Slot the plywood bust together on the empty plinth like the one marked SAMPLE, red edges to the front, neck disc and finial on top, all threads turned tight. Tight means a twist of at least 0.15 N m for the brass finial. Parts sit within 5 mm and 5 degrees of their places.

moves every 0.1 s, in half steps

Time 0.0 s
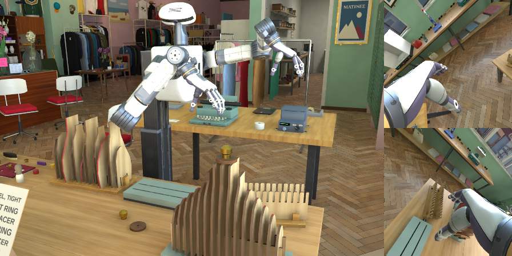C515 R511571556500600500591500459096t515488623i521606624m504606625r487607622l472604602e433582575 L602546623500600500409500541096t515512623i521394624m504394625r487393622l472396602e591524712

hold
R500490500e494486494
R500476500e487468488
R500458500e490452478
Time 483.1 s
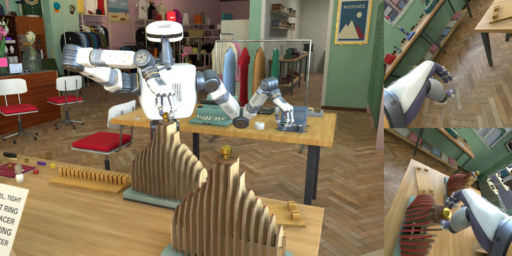C515 R473576563499600499574500433040t515520624i524574625m506574625r490540566l479540559e376528606 L612614662500600500436500577023t515472624i523434626m506434625r490460566l478461560e571622734

R500502498502406500500
R500504498502402500500
R500502498502398500500
R500502498502392500500
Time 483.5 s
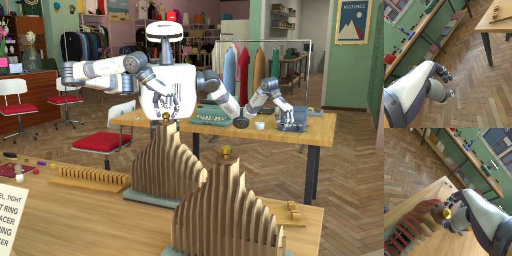C515 R473576563500600499600500494040t515520624i524574625m506574625r490540566l479540559e378543600 L612614662500600500436500577023t515472624i523434626m506434625r490460566l478461560e571623734

R502500500502388500500
R502502500500386500500e594522466
R502502500500384500500
R500502500500386500500
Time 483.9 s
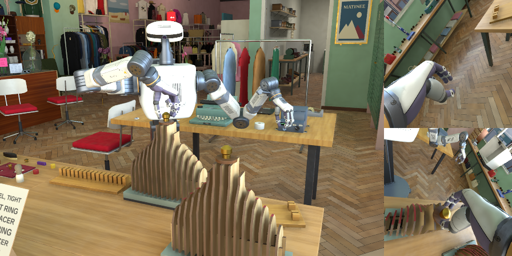C515 R473576563501600499576500565040t515520624i524574625m506574625r490540566l479540559e395548593 L612614661501600500436500577023t515472624i523434626m506434625r490460566l478461560e571622734

R502500502502384502500e628488490
R502502502500404504500e606456502
R502498502500432504500e576428516
R498498500498452502500e558414524
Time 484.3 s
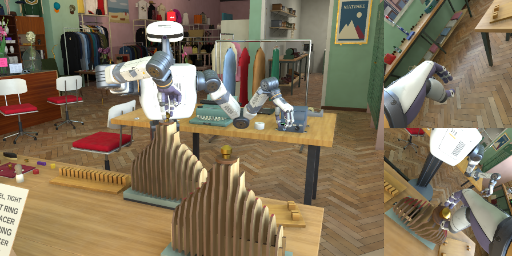C515 R474577563501600501519499598040t515520624i524574625m506574625r490540566l479540559e415542592 L612615661500600500436500577023t515472624i523434626m506434625r490460566l478461560e571622734

R496498500498470502500e540434524
R498498498
hold
R500500498500500500500
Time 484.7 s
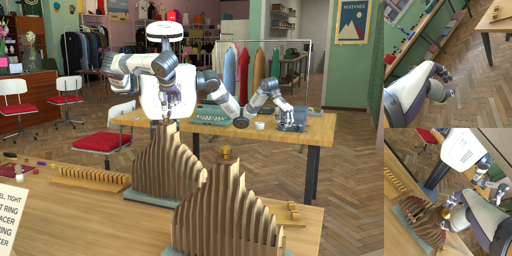C515 R473576563500600500506500600040t515520624i524574625m506574625r490540566l479540559e421534595 L612615662500600500436500577023t515472624i523434626m506434625r490460566l478461560e571622734

hold
Rt500508500i500492500m500492500
Rt500505500i500497500m500498500
Rt500501500
